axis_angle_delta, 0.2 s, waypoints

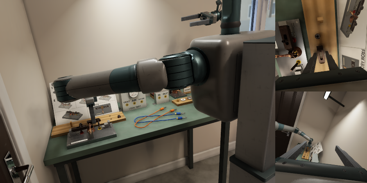R 550 -246 562, 34 94 -7, 91 -30 28, 128. L 668 430 33, 0 0 -100, 99 -15 0, 39. Base. Camera -408 618 546, 85 -41 -32, -46 -88 -10

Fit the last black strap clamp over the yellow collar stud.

right position: 0.0 0.0 0.0
left position: 0.0 0.0 0.0; gripper: 0.0
base: 0.0 0.0 0.0
